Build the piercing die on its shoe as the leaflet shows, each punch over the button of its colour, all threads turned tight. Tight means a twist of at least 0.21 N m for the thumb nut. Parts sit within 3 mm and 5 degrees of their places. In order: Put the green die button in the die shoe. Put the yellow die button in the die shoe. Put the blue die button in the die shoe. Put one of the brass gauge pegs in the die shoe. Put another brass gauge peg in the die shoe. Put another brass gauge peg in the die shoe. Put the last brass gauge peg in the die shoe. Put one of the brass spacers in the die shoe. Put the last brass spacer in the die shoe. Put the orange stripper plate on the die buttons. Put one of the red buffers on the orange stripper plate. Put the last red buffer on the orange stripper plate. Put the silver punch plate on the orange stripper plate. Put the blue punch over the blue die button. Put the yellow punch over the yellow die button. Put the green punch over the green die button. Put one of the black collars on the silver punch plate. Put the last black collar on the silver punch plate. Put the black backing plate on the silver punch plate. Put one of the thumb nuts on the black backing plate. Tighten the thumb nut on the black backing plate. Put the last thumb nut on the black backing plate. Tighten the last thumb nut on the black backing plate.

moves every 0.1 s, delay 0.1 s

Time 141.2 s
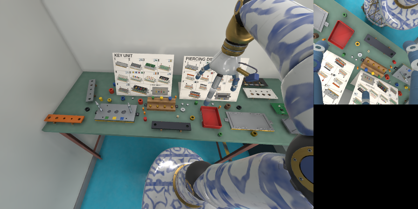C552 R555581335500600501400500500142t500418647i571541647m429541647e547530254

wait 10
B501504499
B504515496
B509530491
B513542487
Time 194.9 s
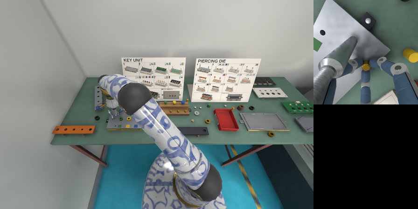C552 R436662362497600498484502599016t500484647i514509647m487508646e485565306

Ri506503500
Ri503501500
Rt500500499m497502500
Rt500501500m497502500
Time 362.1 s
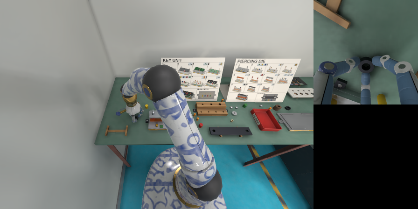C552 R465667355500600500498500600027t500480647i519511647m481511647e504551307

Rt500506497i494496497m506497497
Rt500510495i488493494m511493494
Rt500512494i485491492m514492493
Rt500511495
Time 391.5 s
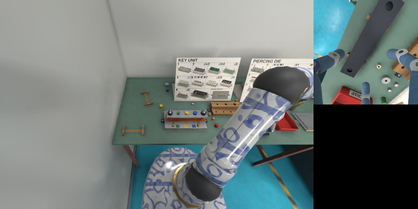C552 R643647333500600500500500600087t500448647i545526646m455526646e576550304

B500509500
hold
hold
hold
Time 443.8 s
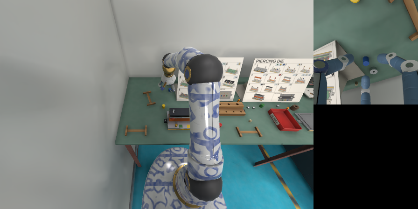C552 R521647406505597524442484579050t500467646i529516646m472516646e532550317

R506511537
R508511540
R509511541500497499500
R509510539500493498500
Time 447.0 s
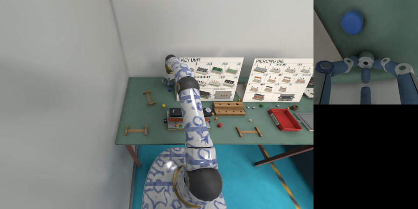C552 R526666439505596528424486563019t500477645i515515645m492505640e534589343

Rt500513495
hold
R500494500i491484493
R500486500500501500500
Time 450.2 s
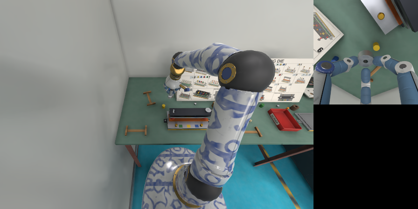C552 R521637380490599512407495463022t500476646i520512646m492505641e547540302

R500494482499482501500i489486493
R500494482499481501500t500512495m502499499
R500494482499481501500
R500494481499481501500
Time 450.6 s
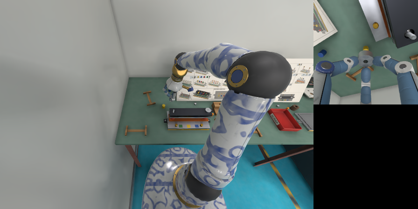C552 R521634372486599508421494440020t500477646i520512646m494504640e549537297

R500493482500481501500
R500494482500481502500
R500495482500482502500t500511495m499500500
R500497481500482502500i490487494
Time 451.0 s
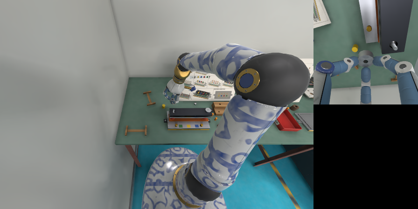C552 R521632365483598505440493420019t500477646i520512646m494504640e549535291

R500497481501481502500
R500498481501481502500
R500499481501481502500t500512495i488485492m501499500
R500499481501482503500m502499499
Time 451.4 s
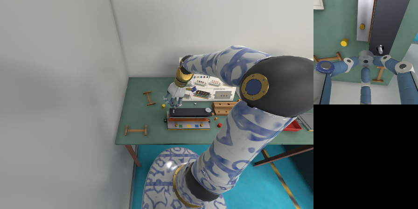C552 R521631356479598501464493407020t500477646i520512646m493504640e549533285

R500499483501484503500t500513495i487485492
R500499486501486502500t500512495i488486492m501500500
R500499490500490501500e501499495
R500499493500493501500t500511495i489486493m499501501e504500497
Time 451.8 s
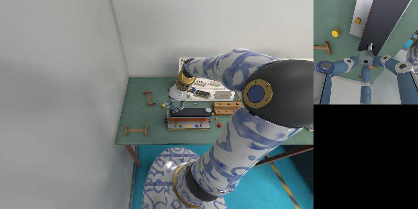C552 R520631350477597498485495401019t500477646i519512646m495503640e547532280

hold
R500499499t500511496i490486494m498501501
hold
hold
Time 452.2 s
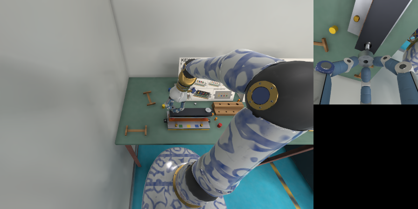C552 R520631348476597497489494401020t500477646i519512646m494504640e548532279

Rt500510496i491487494
R502501501499500500500
R504502501497500500500m499501500
R505503502496500500500i492488494
R506503501497500500500t500509496
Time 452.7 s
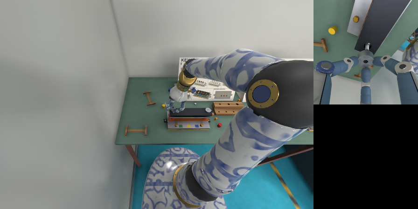C552 R521631349476597495490493401020t500477646i519512646m493504641e549532281

R504502501498500500500t500511495i491487494
R502501501t500512495i490486493m501499499
R500502501t500513495i488485493m502498499
R500504500i488485492m503498499
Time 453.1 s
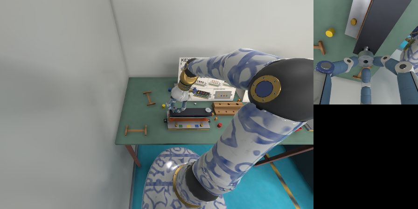C552 R523632349476597492490489401021t500477646i519512646m492505641e552533284

R500506499
R500506499t500512495i489485493m501500500
R500505500t500511495i490486493m499501500
R500505500t500510496i491487494m497501501
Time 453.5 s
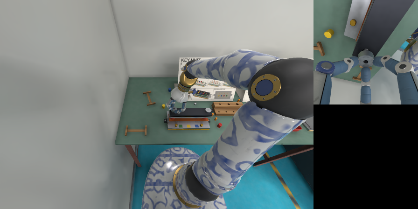C552 R523635349476597492490489401018t500477646i519512646m495503640e553534285

R500506500
R500505500
Rt500511495i490486493m500500501
R500499500
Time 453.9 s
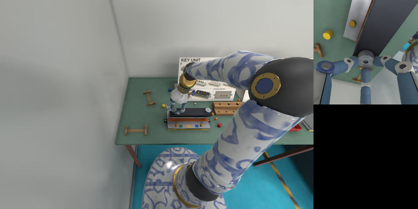C552 R523637349476597492490489401020t500477646i519512646m493504640e554534286

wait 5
R500500500t500508497i492492496m501500499
Rt500502499i498497499m500500499
Rt500499500i501500500m499500500
Rt500499500i501500500m498501501
Rt500498500i502500500m497502501
Rt500498500i502501500m497502501
Rt500493500i506502500m491505502
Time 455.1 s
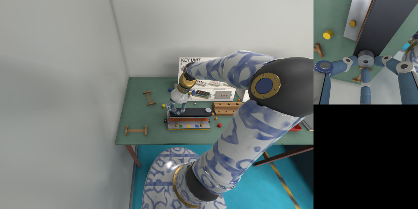C552 R523637349476597492490489401024t500475646i521514646m492504641e554534286

Ri506502500m486508504
Rt500497500i504501500m487508504
Rm490506503
hold
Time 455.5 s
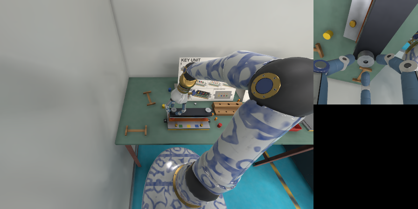C552 R523637349476597492490489401041t500468646i526515646m479512645e554534286

Rm497502501
hold
hold
R502501500502500493500
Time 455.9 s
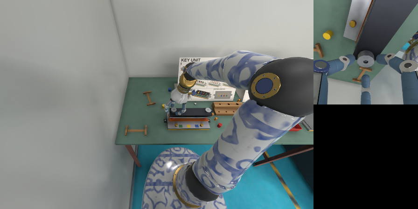C552 R523637349476597492489489401045t500469646i527515646m474515647e554534286

R504502501504500486500
R504502501506500483500
R503501501506500484500
R502500501504500490500
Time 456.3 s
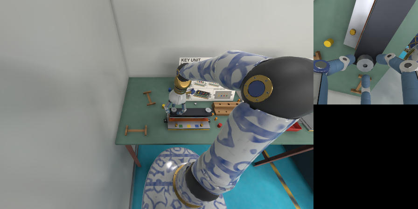C552 R525638350494600498488497401046t500469646i527515646m474515647e549533284

R501500501
hold
hold
Rt500502500i498499500m502499500
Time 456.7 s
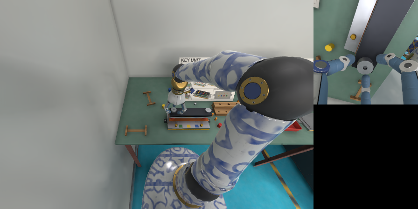C552 R525638350500600500488500401046t500469646i527515646m474515647e546532284

Rt500508500i493496500m507496500
Rt500511500i490494500m510494500
Rt500506500i495497500m504498500
Rt500504499i494497498m506497498
Rt500507497i491495496m511494495
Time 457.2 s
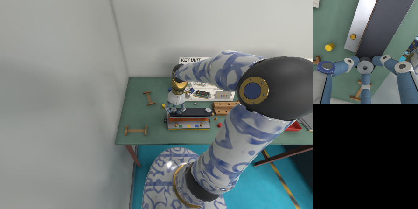C552 R525638350499600500488500401029t500478647i519511647m481511647e546532284

R500500499500502500500t500506497i492496496m509494495
R500500499500514499500t500507497i492495496m510494495
R500500500500528499500i491495496m510494495
R500499500500544500500i491496496
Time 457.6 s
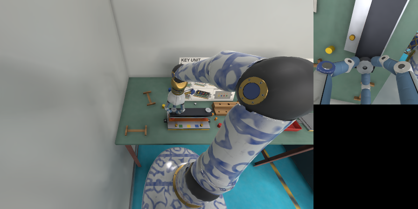C552 R525638350500600500475500403026t500478646i518509645m482511646e546532284

R500499500500554500500
R500500500500560500500t500508497i490496496m510493495
R501499500501561500500t500509496i488495495m512492494
R501499500501561499500t500510496i487494494m513490493
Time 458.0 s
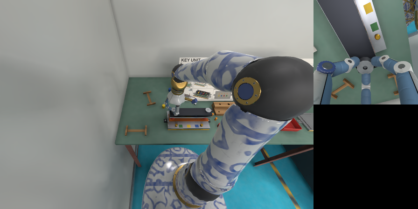C552 R525638350500600500414500448026t500479646i518509646m482511646e544532283

R501500500500561499500t500510495i486493493m514490492
R501499500500561500500
R501499500500561500500m514489492
R501499500500562500500
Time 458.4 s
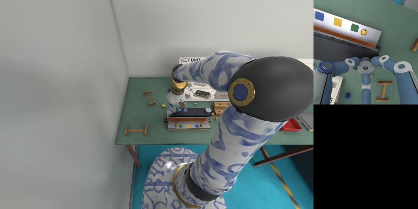C552 R525638350500600500405500532025t500480645i518510646m482511646e542532283

R501499500500562500500
R501499499500562499500
R501499499500561499500
R501499499500561499500
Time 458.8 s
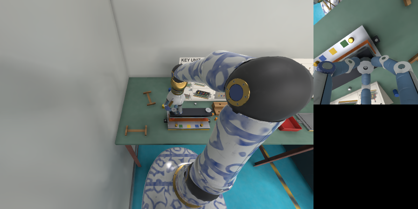C552 R525638350500600500466500594025t500480645i518510646m482511646e541532283

R502499499501561500500
R502499499501562500500i485494493
R501499498500561500500
R501499498500561500500
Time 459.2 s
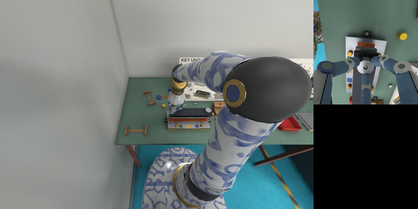C552 R525638350500600501550500586025t500479645i518510646m483511646e539532282

R501499498500561499500
R501499498500562499500
R501499498500561500500
R501499498500562500500
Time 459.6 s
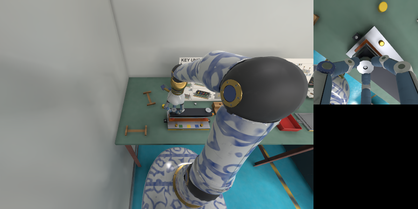C552 R525638350500600500599500516025t500479645i518509646m483511646e538532282

R500499498500561500500
R500499498500561500500i484496493m512489493
R500499499500559500500t500508497i488497495m509492495
R500499499500545500500t500503499i496499498m503497498
